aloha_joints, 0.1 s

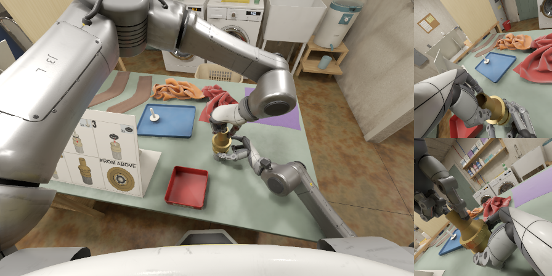R joints -8 31 -17 124 -136 29 -118, 465 -71 77, 25 92 -31, 97 -26 0, 57, tips 13 18 134, 25 89 138, 7 92 135, -11 46 61. L joints 107 12 -95 90 -87 102 -20, 468 -68 160, 0 1 -100, -41 -91 -1, 15, tips 15 -30 133, 18 -74 135, 7 -48 68, -11 -46 60. Torso joints 702. Camera 128 -5 592, 59 -2 -80, -3 -100 0
[1.861, 0.218, -1.653, 1.570, -1.523, 1.783, -0.343, 0.15, 0.015, -0.030, 0.133, 0.018, -0.074, 0.135, 0.007, -0.048, 0.068, -0.011, -0.046, 0.060, -0.143, 0.541, -0.300, 2.157, -2.370, 0.502, -2.061, 0.54, 0.013, 0.018, 0.134, 0.025, 0.089, 0.138, 0.007, 0.092, 0.135, -0.011, 0.046, 0.061, 0.702]

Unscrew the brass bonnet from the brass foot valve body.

[1.870, 0.190, -1.741, 1.378, -1.221, 1.790, -0.041, 0.01, 0.017, -0.070, 0.115, 0.024, -0.027, 0.111, 0.007, -0.048, 0.068, -0.011, -0.046, 0.060, -0.142, 0.537, -0.298, 2.157, -2.373, 0.508, -2.058, 0.40, 0.015, 0.062, 0.119, 0.024, 0.081, 0.138, 0.006, 0.060, 0.126, -0.011, 0.046, 0.061, 0.703]
